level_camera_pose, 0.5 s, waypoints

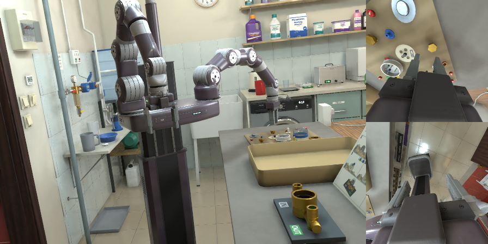R -103 261 1237, 0 100 0, -90 0 -45, 94. L 484 451 1957, 0 100 -2, 60 1 80, 38. Base. Camera 1394, -2 20 98, 99 11 0
R474565559500600500410500455094 L621613739500600498560501580038 B500500500

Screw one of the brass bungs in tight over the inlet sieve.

L621618744500600499558500582038
